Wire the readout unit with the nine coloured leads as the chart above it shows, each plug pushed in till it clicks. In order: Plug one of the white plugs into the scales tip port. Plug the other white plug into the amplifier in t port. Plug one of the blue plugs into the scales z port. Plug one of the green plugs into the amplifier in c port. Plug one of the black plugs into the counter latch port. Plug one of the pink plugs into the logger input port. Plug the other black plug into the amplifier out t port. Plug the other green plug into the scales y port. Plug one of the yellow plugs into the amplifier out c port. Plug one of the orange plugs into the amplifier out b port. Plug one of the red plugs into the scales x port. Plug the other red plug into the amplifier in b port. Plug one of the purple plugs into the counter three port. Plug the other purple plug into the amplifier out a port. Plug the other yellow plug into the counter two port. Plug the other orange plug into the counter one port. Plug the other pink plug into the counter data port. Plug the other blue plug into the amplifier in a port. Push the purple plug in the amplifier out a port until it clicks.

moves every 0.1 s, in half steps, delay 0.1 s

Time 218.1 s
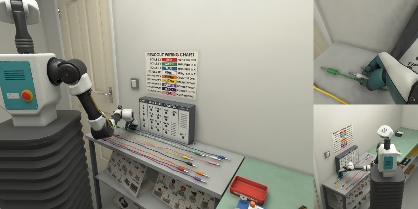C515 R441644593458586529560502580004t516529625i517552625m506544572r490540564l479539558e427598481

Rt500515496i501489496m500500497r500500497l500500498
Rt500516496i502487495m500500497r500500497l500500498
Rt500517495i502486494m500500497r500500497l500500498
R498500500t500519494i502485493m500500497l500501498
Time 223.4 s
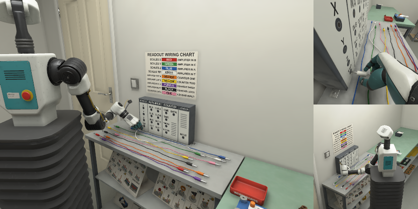C515 R466637576537585537570500428009t515530625i515566625m507542570r490540562l478540556e412594499

Rm500501502r500500502
R500496498r500500502l500500502
Rr500500502
Rr500500502
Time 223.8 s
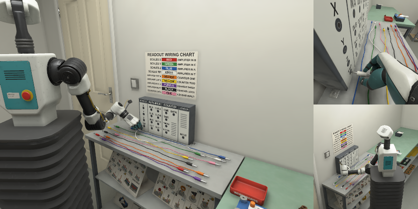C515 R466637576537585537570500428007t515531625i515563626m507543573r490540565l478540558e412594499

hold
Rl501499501
hold
Rt500506500i500495500
hold
Rt500506500i501494500
Rt501508498i501492498l500500499
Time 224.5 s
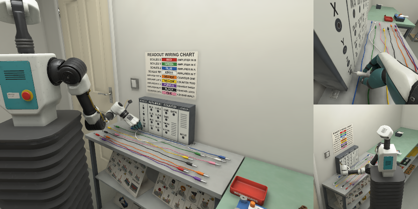C515 R466637576537585537570500428003t515534625i515560626m507543574r490540566l479539560e412594499

Rt503522491i504478491m500500498r500500497l500500498
Rt505535482i507466481m500500497l501500497
Rt505539478i508463477m500500497r500500497
Rt505539478i508462477m500500497r500500497l501501497
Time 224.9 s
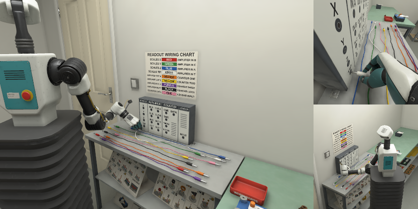C515 R466637576537585537570500428000t515536624i516558626m507544572r490540564l479539558e412594499

R498494500498500502500t506539479m500500497r500500497
R500490502492500507500m500500497r500500497l500500498
R502488506490502507500m500500497r500500497l500500498
R503490508492502505500
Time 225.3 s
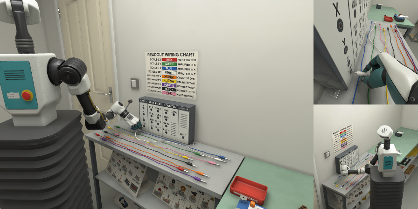C515 R466636576536587535570500428000t515537624i516558626m507544568r490540561l479540555e412593500

R505494510498500502500m500500497r500501497l500501498
R507496512
R509494513m500500497l500501498
R507494516
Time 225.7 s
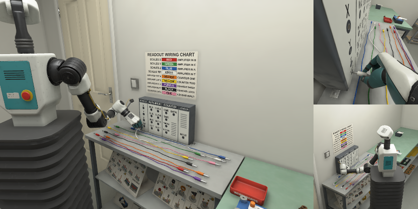C515 R467636577534589532569499428000t514537624i516558626m507544565r490541558l479540553e413592503

R507494514m500501498r499501499l500501499
R507492518
R509494521
R516494527t509536480r500502499
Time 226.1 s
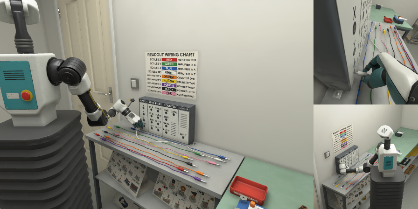C515 R468636578534589531569499428000t513538624i516559626m507545563r490542557l478541551e414590505

R516494525
R509494517502498498500
hold
hold
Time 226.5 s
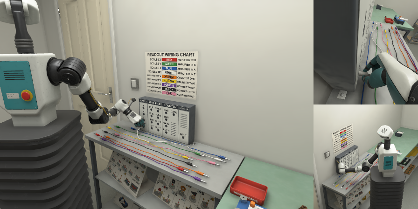C515 R469635581534589531569499428000t511539623i516560626m507545563r490543556l478541551e415588508

R500496502
R498498494
hold
R498496496
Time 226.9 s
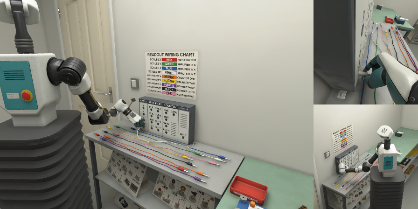C515 R469635581534588532569499428000t512539623i516560626m507545563r490543556l478541551e415589507

hold
R498496498t510535481i508460476
hold
Rt505519493i503478491
R498496496t499500500i500500501
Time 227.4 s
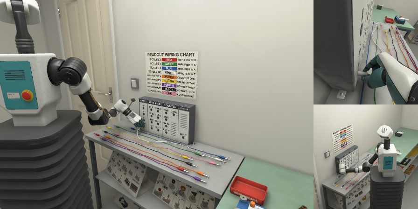C515 R469636581534588532570499428000t513538623i516560626m507545563r490543556l478541551e414589507

R496496496t500498500i501502500
R496496496t500497500i500504500
R496490494t501492500i500507499m500500502r500499502l500499502
R491480491t502492500i499506499m500497504r500500504l500499504
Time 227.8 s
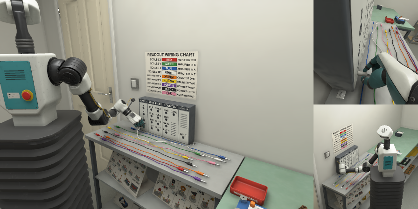C515 R469635580534588532570499428004t513535624i516563626m507545563r490543556l478541551e414590506

R485466479t502495500i499502499m500499507r500499504l500499503
R476454467i499499500m499500506r500497504l501499505
R469446458496496500500i500498500m500500503r500498504
R469442450490490501500m500500502r500500503l501499504
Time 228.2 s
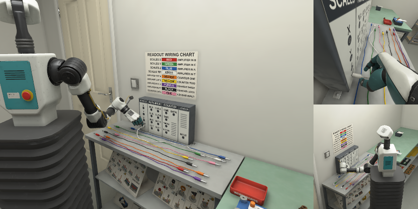C515 R466629576534588532570499428012t514528624i515567625m506543569r490541561l478540556e413592502

R475448452480482501500m500500502r500501503l500500502
R487460457470472500500m499501504r500500502
R498472466462466500500m500500502l500500501
R504478472460462501500m500500502r500499501
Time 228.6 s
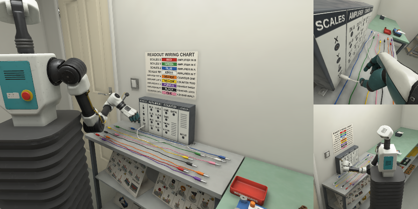C515 R462620566529593523580490441012t515528624i515566625m506543572r490541565l478539559e411596495

R506482476458460503500r500499501
R505484478456458503500m500500501
R505486480456460501500
R503486482458460501500
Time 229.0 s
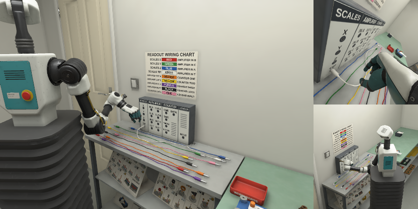C515 R463617561524597502593478471011t515528624i515566625m507543574r490540566l479539560e413597492

R503488482458460503500
R501488482458458503500
R501488482458458501500
R501488482456458501500
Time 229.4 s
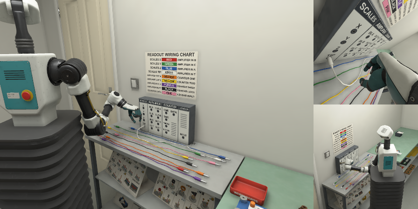C515 R464615557525595480597475505011t515528624i515566625m507543574r490540566l479539560e414598490

R501490486466468502500
R499494492482484501500
hold
hold
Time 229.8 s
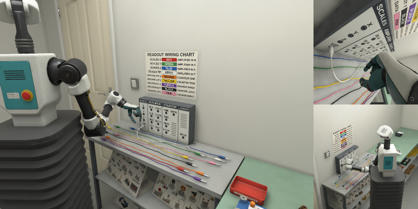C515 R465614554529590467594479527011t515528624i515566625m507543574r490540566l479539560e415598488

hold
hold
hold
R496498500
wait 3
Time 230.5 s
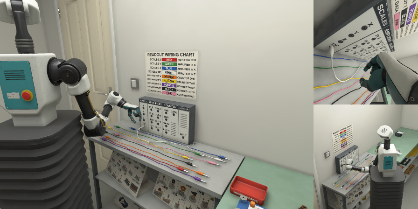C515 R464614554529590467594479527011t515528624i515566625m507543574r490540566l479539560e414598488

B499499501
B495496503
B489492506
B482488509
B476484511
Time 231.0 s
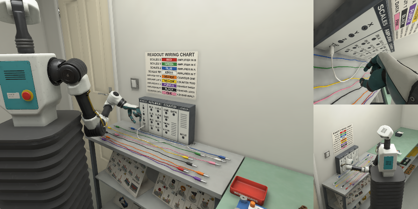C515 R464614554530590467594479528011t515528624i515566625m507543574r490540566l479539560e416598486

B472480514
B468477517
B464474519
B461472520
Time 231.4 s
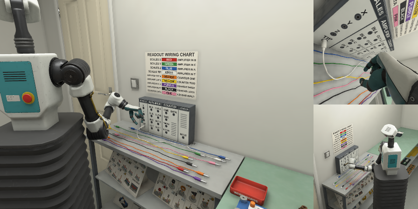C515 R469614545531590469593479531011t515528624i515566625m507543574r490540566l479539560e423598477

B459470521
B457469522
B457469522
B458470522
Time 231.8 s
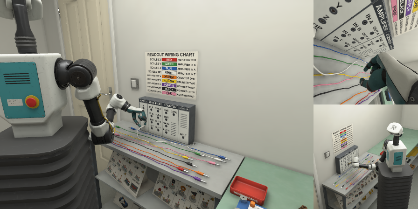C515 R475614535533590471591479537011t515528624i515566625m507543574r490540566l479539560e433598464

B459470521
B462473520
B465475518
B469478516
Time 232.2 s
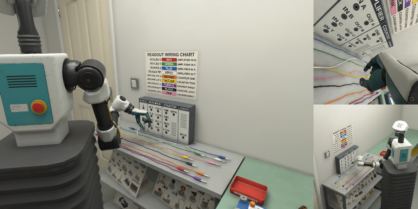C515 R483614524534590473588479542011t515528624i515566625m507543574r490540566l479539560e444598451

B474481513
B479485511
B484489508
B491494505
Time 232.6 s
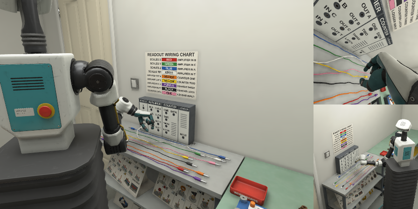C515 R488614518535590474586479546011t515528624i515566625m507543574r490540566l479539560e452598443

hold
hold
hold
hold
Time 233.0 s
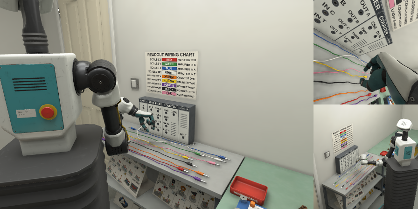C515 R488614517536590474586479547011t515528624i515566625m507543574r490540566l479539560e454598442

hold
hold
hold
hold
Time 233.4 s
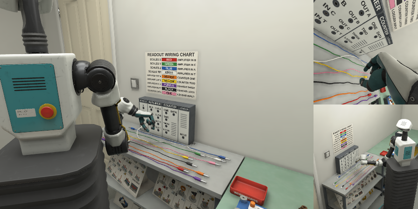C515 R489614517536590474586479547011t515528624i515566625m507543574r490540566l479539560e454598442

hold
R545504483494494498500
R594512468488488497500
R626516458486486497500
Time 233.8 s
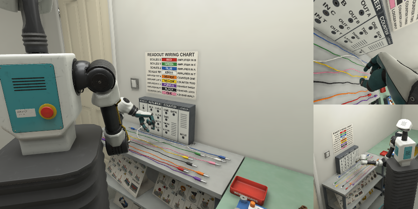C515 R491614516536589474585480548011t515528624i515566625m507543574r490540566l479539560e457598441

R622514460486486497500
R620514458486486497500
R616514458486484497500
R616514460486484497500
